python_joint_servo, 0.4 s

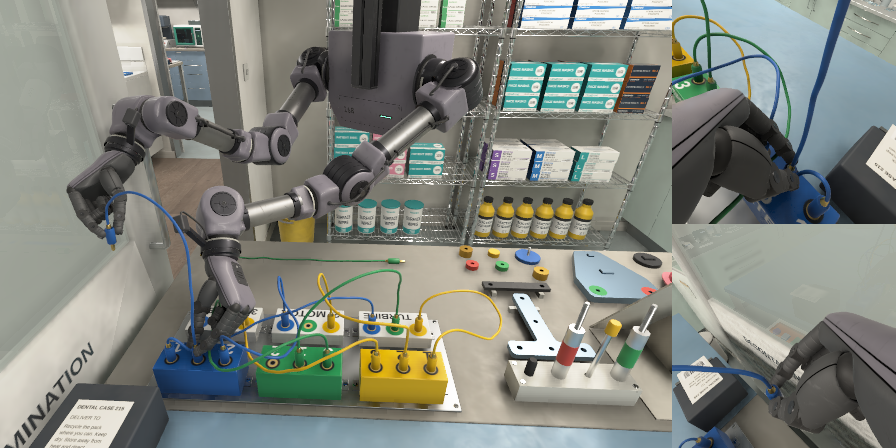R joints 59 -17 61 1 -72 52, 769 -27 223, 19 68 -71, 91 -39 -13, 1, tips 13 35 124, 21 56 126, 5 45 63, -12 43 56, -28 40 51. L joints 51 -19 40 -58 -72 138, 756 176 90, 72 -1 -69, 14 -98 16, 0, tips 13 -36 125, 21 -55 125, 5 -44 63, -12 -42 57, -28 -39 51. Torso joints 543. Base. Camera 952 608 537, -67 -56 -48, -64 77 1
right.servo_j([1.026, -0.302, 1.068, 0.018, -1.253, 0.911])
right.gripper.move(0.001)
right.move_thumb(0.013, 0.035, 0.124)
right.move_index(0.021, 0.056, 0.126)
right.move_middle(0.005, 0.045, 0.063)
right.move_ring(-0.012, 0.043, 0.056)
right.move_little(-0.028, 0.040, 0.051)
left.servo_j([0.885, -0.328, 0.700, -1.008, -1.264, 2.412])
left.gripper.move(0.000)
left.move_thumb(0.013, -0.036, 0.125)
left.move_index(0.021, -0.055, 0.125)
left.move_middle(0.005, -0.044, 0.063)
left.move_ring(-0.012, -0.042, 0.057)
left.move_little(-0.028, -0.039, 0.051)
torso.move(0.543)
base.move(0.000, 0.000, 0.000)

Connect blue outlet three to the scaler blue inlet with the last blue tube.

right.servo_j([1.026, -0.303, 1.067, 0.018, -1.253, 0.912])
right.gripper.move(0.000)
right.move_thumb(0.016, 0.044, 0.122)
right.move_index(0.020, 0.046, 0.122)
right.move_middle(0.005, 0.045, 0.062)
right.move_little(-0.027, 0.039, 0.052)
left.servo_j([0.913, -0.327, 0.695, -0.990, -1.289, 2.386])
left.move_thumb(0.017, -0.062, 0.116)
left.move_index(0.019, -0.036, 0.116)
left.move_middle(0.005, -0.045, 0.063)
left.move_ring(-0.012, -0.042, 0.056)
left.move_little(-0.027, -0.040, 0.051)
